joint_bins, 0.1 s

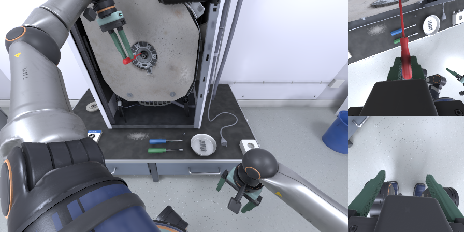R joints 65 6 -84 97 -115 95 -92, 345 39 222, 0 0 -100, 0 -100 0, 80. L joints -36 107 55 51 108 -111 15, 376 588 523, 14 -25 -96, 55 -79 28, 18. Torso joints 49. Head 45 44. Camera 98 58 753, 51 51 -69, 71 -71 0

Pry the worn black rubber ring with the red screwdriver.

128 128 128 128 128 128 128 255 128 128 128 128 128 128 128 0 128 128 128
